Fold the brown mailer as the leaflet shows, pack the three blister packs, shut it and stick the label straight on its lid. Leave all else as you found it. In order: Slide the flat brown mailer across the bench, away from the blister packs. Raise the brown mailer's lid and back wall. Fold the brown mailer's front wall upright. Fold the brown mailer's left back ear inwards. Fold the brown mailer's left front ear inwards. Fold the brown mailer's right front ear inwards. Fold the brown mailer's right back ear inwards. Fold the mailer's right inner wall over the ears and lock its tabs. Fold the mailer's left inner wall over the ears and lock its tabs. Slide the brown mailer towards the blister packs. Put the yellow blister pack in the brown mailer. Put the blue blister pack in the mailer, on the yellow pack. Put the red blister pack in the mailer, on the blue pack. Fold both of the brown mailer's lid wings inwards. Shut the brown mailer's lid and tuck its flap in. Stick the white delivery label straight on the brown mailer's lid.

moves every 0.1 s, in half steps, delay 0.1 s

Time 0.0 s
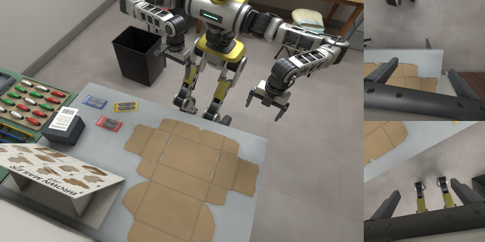C556 R498666425500600500417500556110e450619479 L583670376500600500583500444110e643626415

hold
B500500504
B500500513
B500500526
R502500500 L502500500 B500500539
B500500550
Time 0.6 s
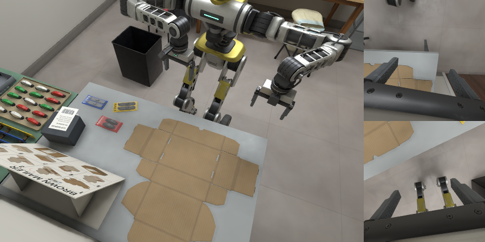C556 R503666422500600500414500551110e451619474 L591669377500600500586500449110e647626419

L502500502 B500500559
L502500502 B500500566
R502500500 B500500571
B500500574
B500500574
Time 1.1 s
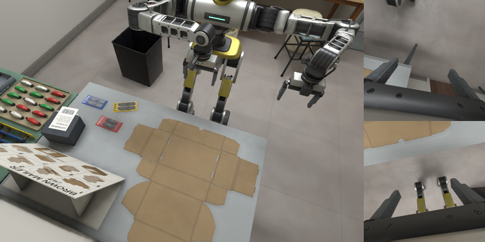C556 R526666413500600500404500529110e463619452 L622670391500600500596500471110e666626443

B500500570
B500500565
B500500558
B500500549
B500500539
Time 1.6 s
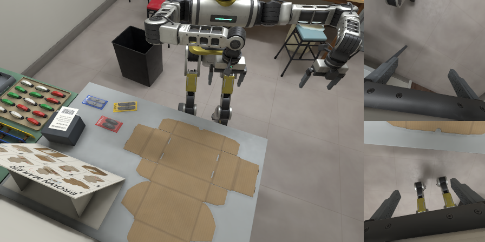C556 R552666409500600500400500504110e481619430 L650670412500600500600500496110e679626474

R498500498 B500500527
L498500498 B500500513
L497500497 B505500503
R498500500 B518500499
B533500499
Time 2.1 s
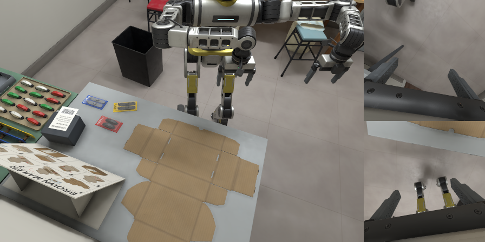C556 R558666408500600500400500497110e488619423 L656669417500600500600500503110e682626485

B542500500
B540500500
B529500500
B512500499
B501500493
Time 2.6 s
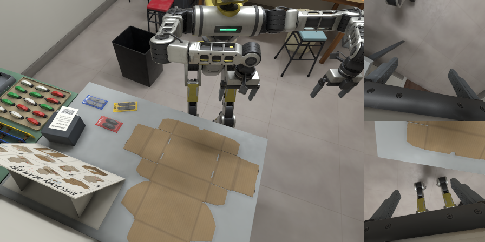C556 R558666388500600500400500498110e488619405 L657670397500600500600500503110e682626465

B498500479
R498500498 B499500464
L497500497 B499500451
R498500500 B500500441
B500500433
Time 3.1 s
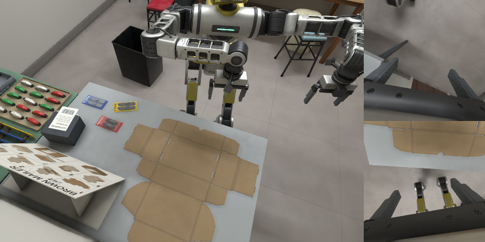C556 R546666390500600500400500510110e480619412 L644670386500600500600500490110e679625452

L500500498 B501500430
R498500500 B500500430
B500500434
B500500442
B500500452
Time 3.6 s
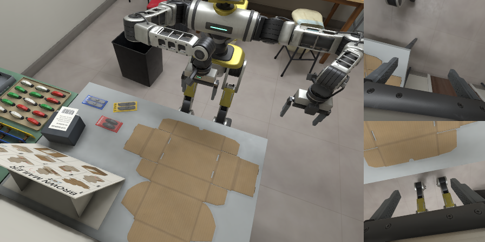C556 R520666395500600500406500535110e462619434 L614669366500600500594500465110e664625421

R502500500 B500500464
B500500478
L502500502
R503500497
hold
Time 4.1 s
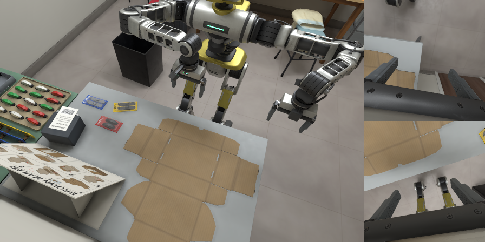C556 R511666399500600500410500544110e456619445 L602669361500600500590500456110e656625408

R500500500
L500500500
hold
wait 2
L499500496498500500500
L500500490496500499500
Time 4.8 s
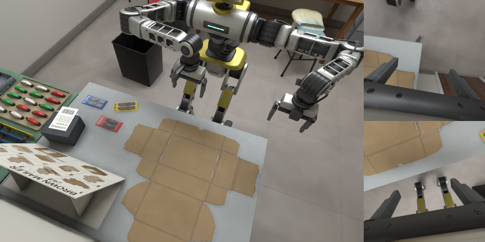C556 R511666399500600500410500544110e456619445 L603669361500600500590500456110e656626409

L500500480491502498500
L499500469485502499500
L500500461481502498500
L502498452477504497500
L500494443472506496500
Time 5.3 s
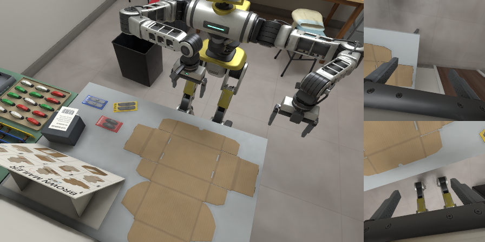C556 R511666399500600500410500544110e456619445 L602669355501599489589494455110e655625408

L500490434468508495500
L500486426466510493500
L499480420461512492500
L496470415457516491500
L493460413454518487500
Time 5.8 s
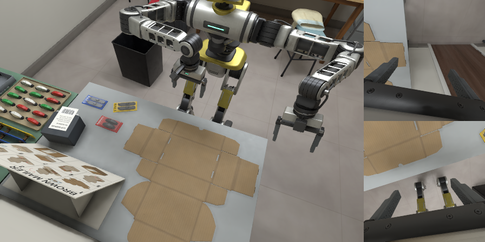C556 R511666399500600500410500544110e456619445 L602666336504591459585476453110e653624406

L491454412451522484500
L485444411449526482500e494508491
L478436417446528479500
L469430423445530475500
L460422431445534471500
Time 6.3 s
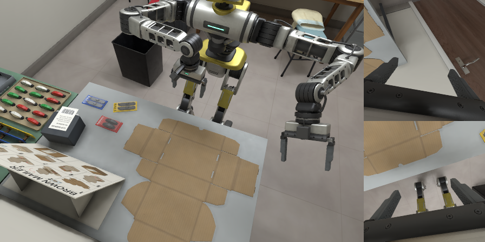C556 R511666399500600500410500544110e456619445 L598653312501563422568442455110e651625403

L450420441443538465500
L439420456442540461500e486512485
L428424469444542459500e486514485
L418434483447542454500e484512483
L412446499448544450500
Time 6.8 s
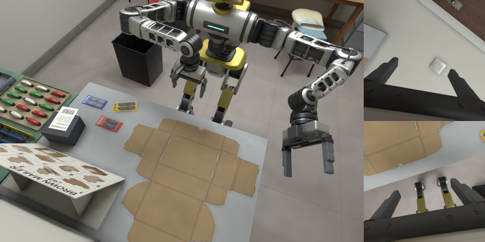C556 R511666399500600500410500544110e456619445 L583631298481517403529407478110e647626399

L405462513447544446500
L403478523448544442500
L401496532452544439500
L404510539451544437500
L409524542451542433500
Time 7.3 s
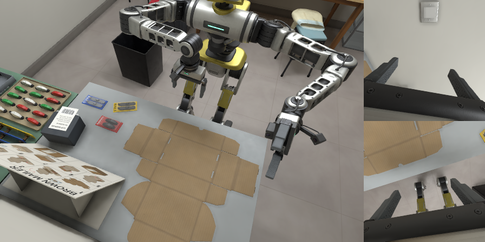C556 R511666399500600500410500544110e456619445 L556623302443491418478406525110e642629395

L418534545450538431500
L427542542448536430500
L441554538448536430500e478518484
L455562528452532429500e481518488
L471570519454528428500e479516486
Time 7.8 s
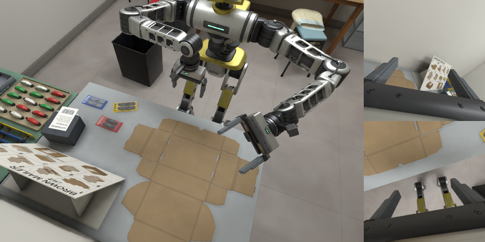C556 R511666399500600500410500544110e456619445 L535633314415505447450459576110e636632391

L486574511456526430500e479514486
L498578502459524433500e481516488
L511578494463520434500e481516488
Re498504500 L522574487468516437500e481516490
L529566481470514439500e480518492
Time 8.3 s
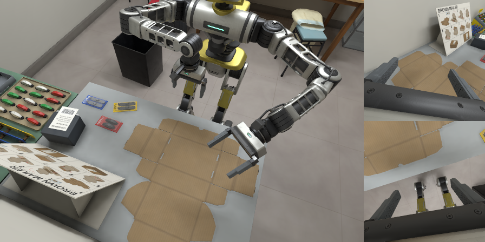C556 R511666399500600500410500544110e456619445 L532654316419541458466525590110e630637387

L536562478475512442500e482518494
L542558477478510445500e482514492
L546550478481506449500e487514495
L547542480484504454500e489514496
L547534480489504457500e487514497
